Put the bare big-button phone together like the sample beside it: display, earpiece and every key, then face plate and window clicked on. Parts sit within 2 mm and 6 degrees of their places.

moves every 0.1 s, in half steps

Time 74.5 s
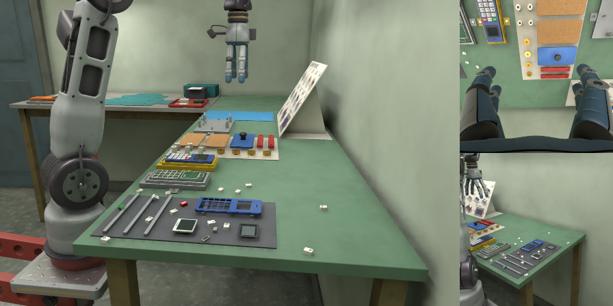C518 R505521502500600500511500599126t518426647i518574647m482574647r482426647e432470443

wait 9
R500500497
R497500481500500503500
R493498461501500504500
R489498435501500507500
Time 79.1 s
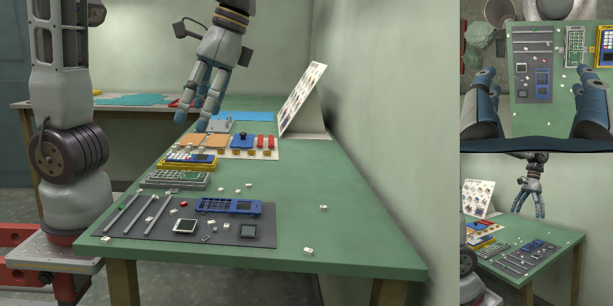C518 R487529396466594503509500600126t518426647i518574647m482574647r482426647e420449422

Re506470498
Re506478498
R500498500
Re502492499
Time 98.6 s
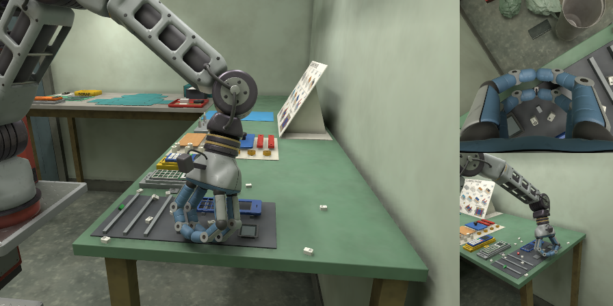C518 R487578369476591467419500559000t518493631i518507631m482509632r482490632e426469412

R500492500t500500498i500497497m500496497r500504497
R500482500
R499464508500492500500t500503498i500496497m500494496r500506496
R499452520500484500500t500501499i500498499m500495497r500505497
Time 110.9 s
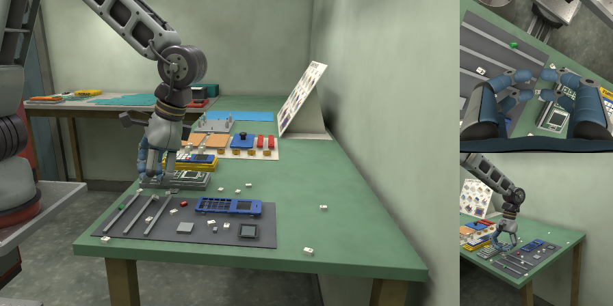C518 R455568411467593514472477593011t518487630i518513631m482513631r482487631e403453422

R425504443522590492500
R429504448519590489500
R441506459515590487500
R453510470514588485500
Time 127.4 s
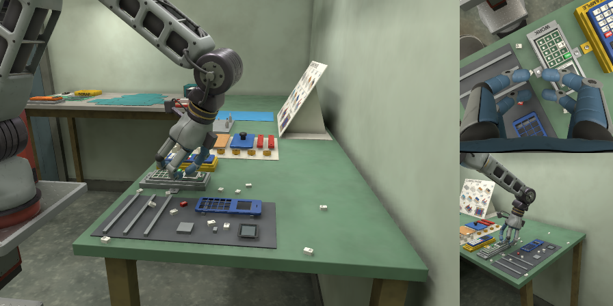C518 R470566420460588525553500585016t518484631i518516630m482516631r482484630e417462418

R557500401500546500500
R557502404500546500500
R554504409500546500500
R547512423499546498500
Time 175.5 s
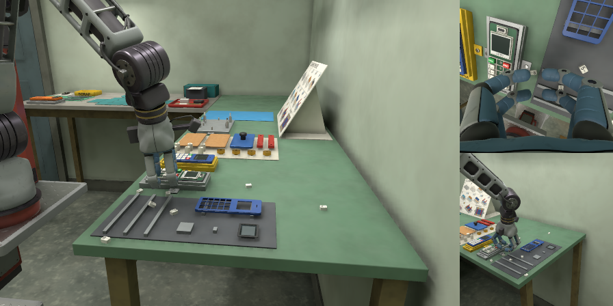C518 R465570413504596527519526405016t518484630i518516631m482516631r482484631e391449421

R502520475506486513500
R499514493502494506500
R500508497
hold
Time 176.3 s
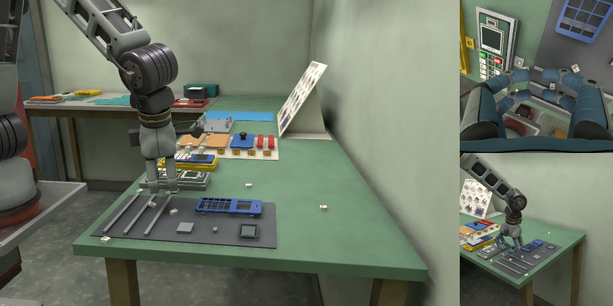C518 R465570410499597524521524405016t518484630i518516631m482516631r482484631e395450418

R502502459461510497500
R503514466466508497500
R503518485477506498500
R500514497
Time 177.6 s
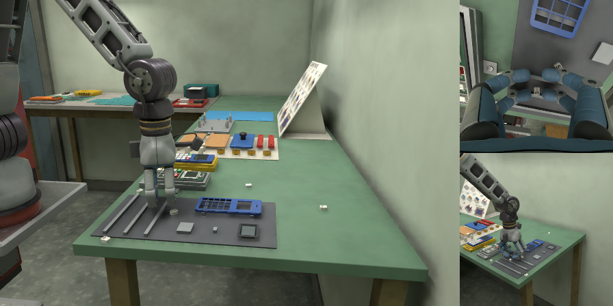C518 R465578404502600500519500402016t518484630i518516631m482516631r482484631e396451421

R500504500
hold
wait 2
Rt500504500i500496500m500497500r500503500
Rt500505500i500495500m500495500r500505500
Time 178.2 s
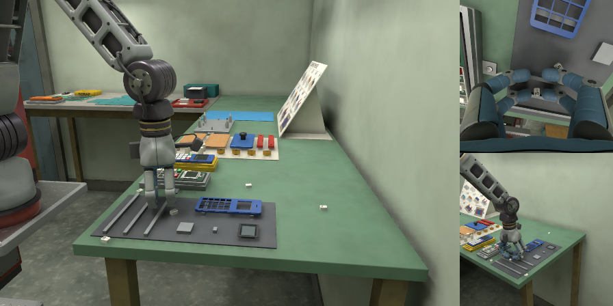C518 R465578404502600500519500402014t518485630i518515631m482516631r482484631e396451421

Rt500505500i500495500m500495500r500505500
Rt500504500i500495500m500495500r500505500
Ri500495500m500495500r500505500
Rt500503500i500495500m500495500r500505500
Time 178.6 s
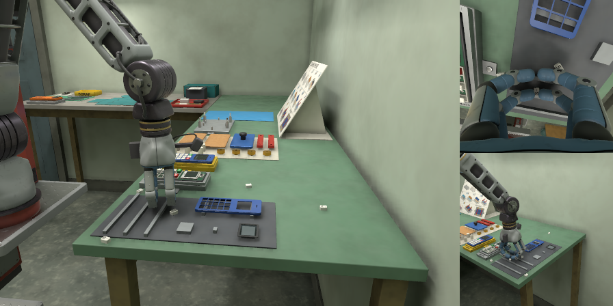C518 R465578404502600500519500402002t518491630i518509631m482510631r482490631e396451421

Rt500503501i500495500m500500499r500500499
Rt500504500m500500499r500500499
Rt500500499i500498498m500496498r500503498
R500496500t500500498i500497497m500495498r500505498
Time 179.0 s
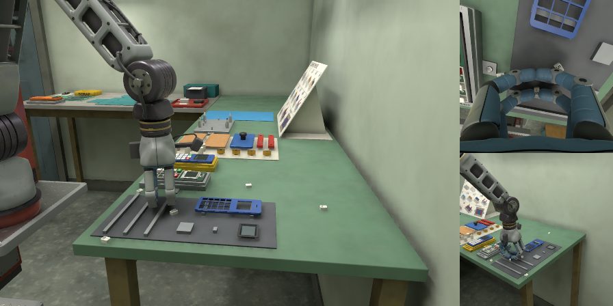C518 R465578404502600500519500402000t518493631i518506632m482510631r482490631e396451421

R500488500
R500480500
R500482500
hold
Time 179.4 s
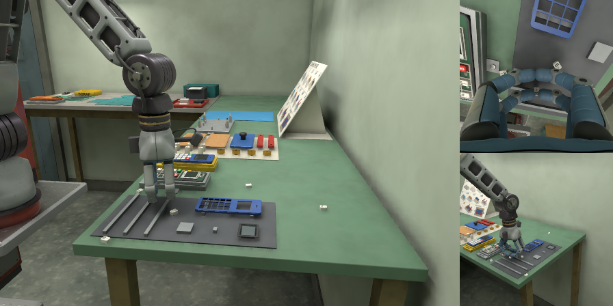C518 R465575404502600500519500402000t518492630i518506630m482510631r482490631e394450422

hold
hold
R500496503500486500500
R500490506502468499500
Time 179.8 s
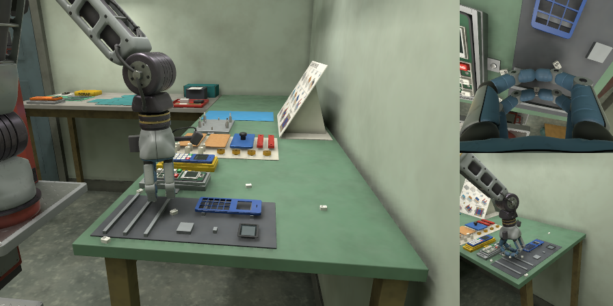C518 R465574404502600500522500402000t518492630i518506630m482510631r482490631e394450422

R498484513503442495500
R493482519503420492500
R490482525505408493500
R489482528506404495500
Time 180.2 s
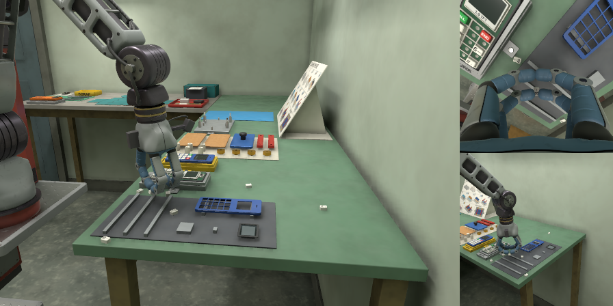C518 R464571408505600505567500426000t518492630i518506630m482510631r482490631e390448423

R488484529509404495500
R486488530509404495500
R487492527509404498500
R487492527508404501500
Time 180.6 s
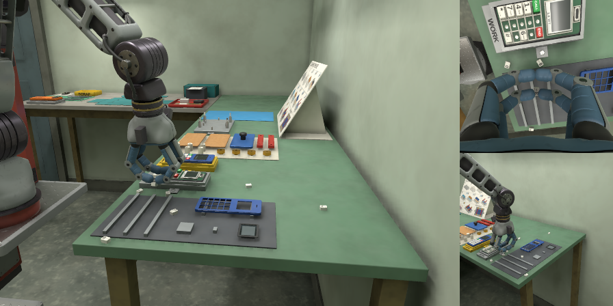C518 R461568414503599513597500477000t518492630i518506630m482510631r482490631e387447424

R487494525510404502500
R487496522510404502500
R490500519508404503500
R492500518508404506500
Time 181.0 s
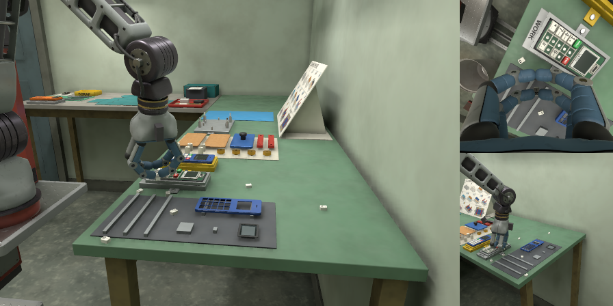C518 R458567419489598517585500552000t518492630i518506630m482510631r482490631e391448424

R493500514507404508500
R495498512507404508500
R498498513505406509500
R500498513502406509500
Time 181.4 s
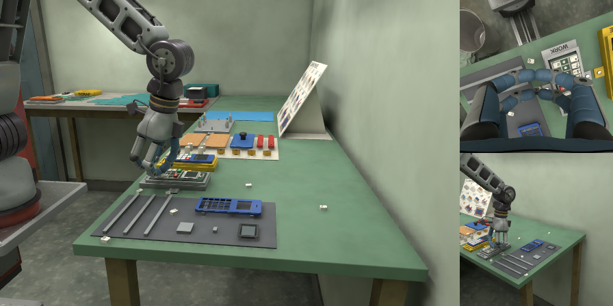C518 R457567422476596511541500591000t518492630i518506630m482510631r482490631e397450426

R502500511501404510500
R505498512498404510500
R509500513497406508500
R510498515497406508500
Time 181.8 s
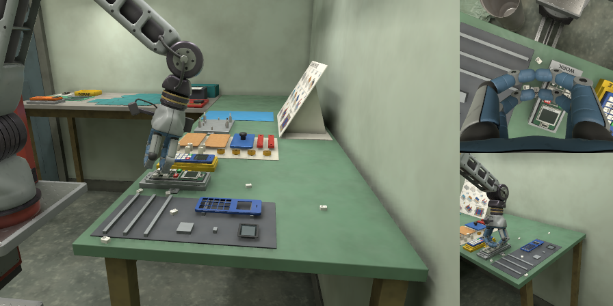C518 R457567424469594488465501594000t518492630i518506630m482510631r482490631e400452431

R512500516495406510500
R513500518492406507500
R514500519491406505500
R513500518493408504500
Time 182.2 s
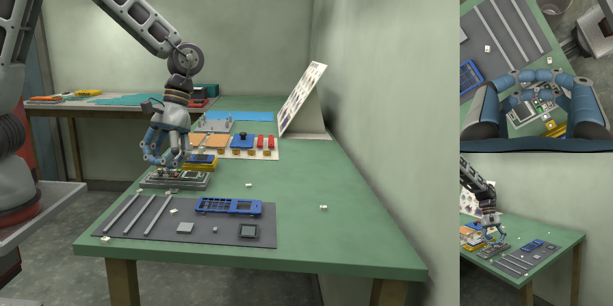C518 R460566427480592465414501551000t518492630i518506630m482510631r482490631e398451437

R513504515494424502500
R509506511496446501500
R504508505496470501500
R501506502
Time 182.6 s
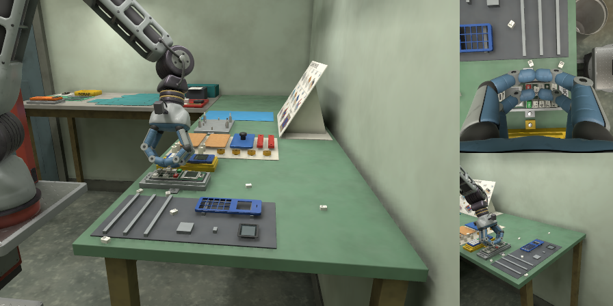C518 R463567429495590457401500511000t518492630i518506630m482510631r482490631e395450439

hold
hold
hold
R505504496
R508510493
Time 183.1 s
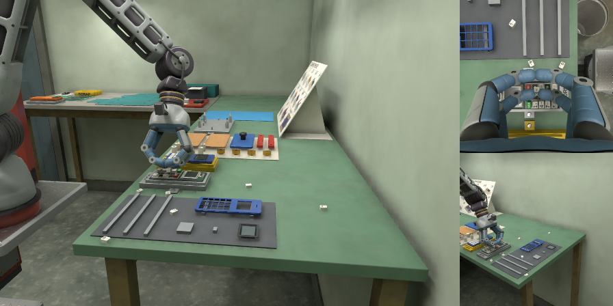C518 R463568428496590456401500510000t518492630i518506630m482510631r482490631e396450440

R506514495
R502512499
R500510500
R500510500
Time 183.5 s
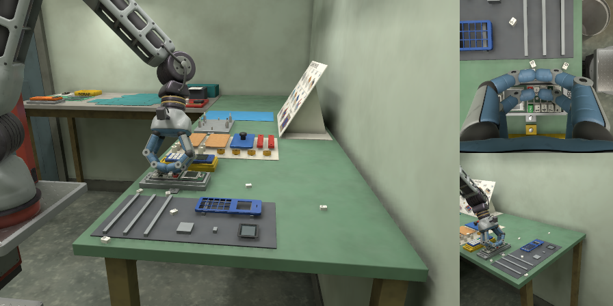C518 R464571428495590456401500510000t518492630i518506630m482510631r482490631e398451440

hold
hold
hold
hold
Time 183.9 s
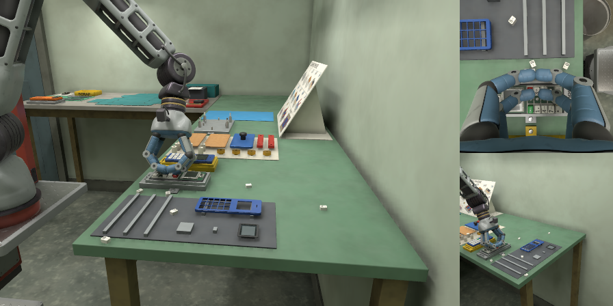C518 R464571428495590456401500510000t518492630i518506630m482510631r482490631e398451440

R501498502
R503496503498502501500
R500496500
R496500498
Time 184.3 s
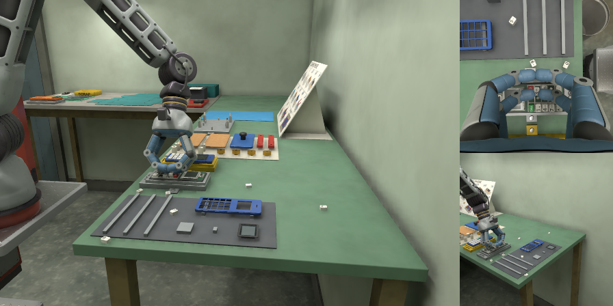C518 R464571428495590456401500511000t518492630i518506630m482510631r482490631e399451440

R496502498
R499506498
hold
hold
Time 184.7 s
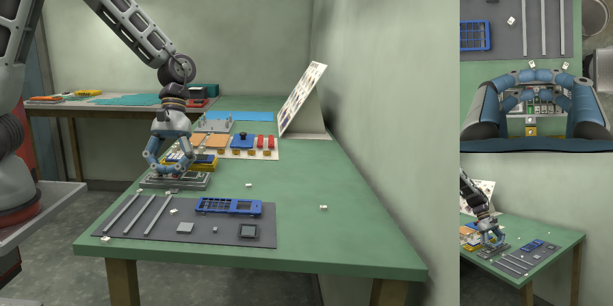C518 R463571428495590456401500511000t518492630i518506630m482510631r482490631e399451440

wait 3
Rt500499500i500500499m500497498r500503498
Rt500496500i500505500m500501499r500499499
Rt500494500i500508500m500504499r500497499
Rt500495501i500507501r500496500
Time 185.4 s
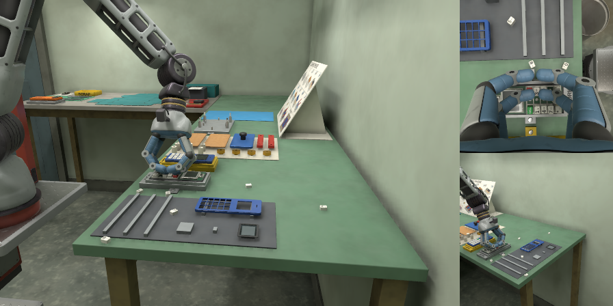C518 R463572428495590456401500511005t518489630i518509630m482511630r482489630e399451440

hold
R500498500
R499488498i500501500
R498476491500502500500
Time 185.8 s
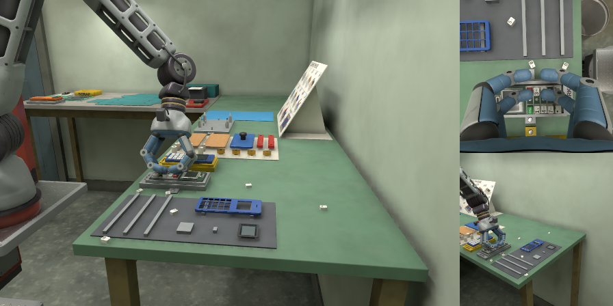C518 R463571428495590456401500511012t518486631i518513631m482514630r482486631e398451440

R490476469500506500500
R483482443499510498500
R475490416499510498500
R471496399498510501500
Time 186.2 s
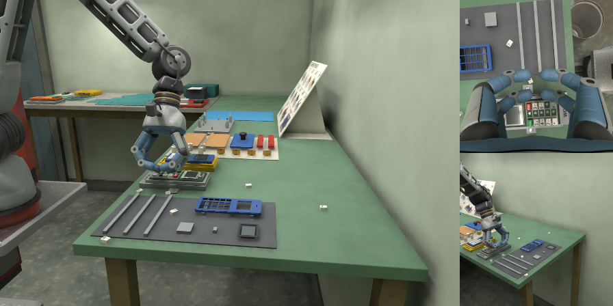C518 R461567419493589456401500516012t518486631i518514630m482514630r482486631e393449435

R467498388498510501500
R466500387497510500500
R466498387497510500500
R466500387497510500500
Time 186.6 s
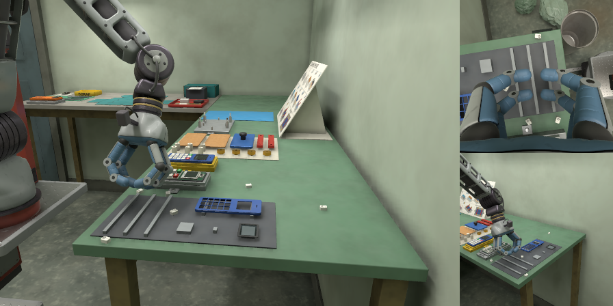C518 R453567393489589456403500524012t518486631i518514630m482514630r482486631e389448428

R469500390497510500500
R469504397497510500500
R474512414497510503500
R481520435497510503500
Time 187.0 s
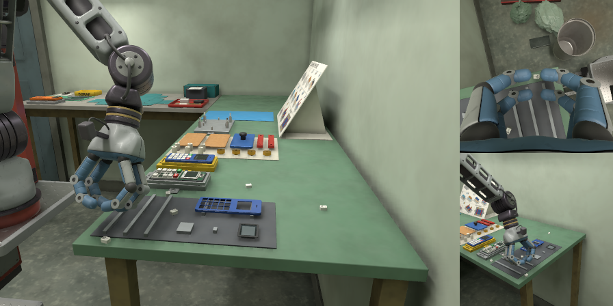C518 R447568372485589456405500531012t518486631i518514630m482514630r482486631e389448421

R490526464497508500500
R495522485
R499514498
hold
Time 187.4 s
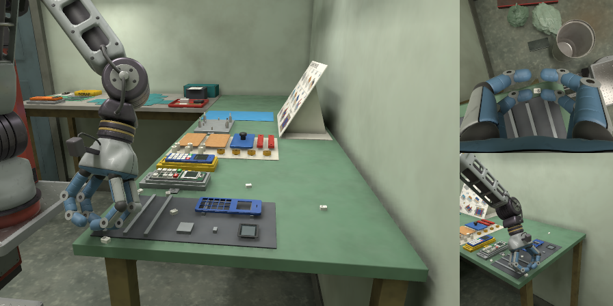C518 R445572367484588456406500535012t518486631i518514630m482514630r482486631e392449418

hold
R501500502
R501502502t500499500i500502500m500502500r500499500
R500510500t500498500i500503500m500503500r500497500
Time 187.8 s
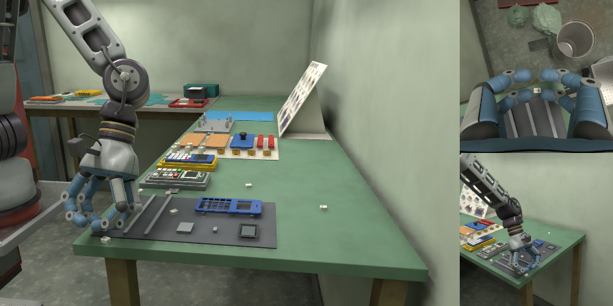C518 R445572368484588456406500535014t518485631i518515630m482515630r482485631e393450418

R500520500498500501500r500498500
R500524500
R501520502
R500514500
